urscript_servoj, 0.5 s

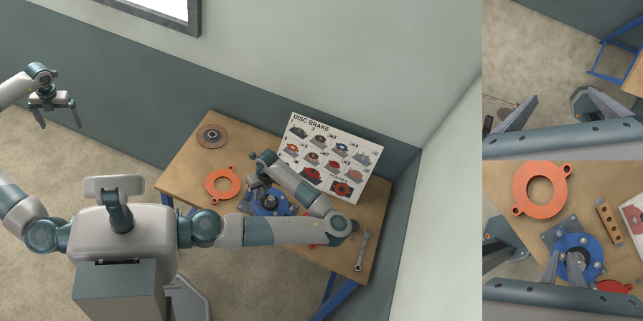R joints 103 96 -100 137 -89 93 20, 335 -476 97, 0 -1 -100, 35 -94 1, 20. L joints 118 50 -103 97 -71 96 -133, 594 323 270, 0 0 -100, 0 -100 0, 128. Torso joints 671. Base. Camera -464 -218 1442, 59 -12 -80, -8 -99 8
servoj([1.7960, 1.6840, -1.7379, 2.3944, -1.5578, 1.6290, 0.3577]) # right
rq_move(214) # right
servoj([2.0601, 0.8659, -1.7959, 1.6955, -1.2408, 1.6827, -2.3279]) # left
rq_move(0) # left
set_torso([0.671])
set_base([0.000, 0.000, 0.0000])

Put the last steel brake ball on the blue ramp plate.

servoj([1.7724, 1.7168, -1.8084, 2.4425, -1.6215, 1.5718, 0.3740]) # right
rq_move(220) # right
servoj([2.0592, 0.8656, -1.7951, 1.6950, -1.2418, 1.6830, -2.3278]) # left
set_base([0.000, 0.000, 0.0003])
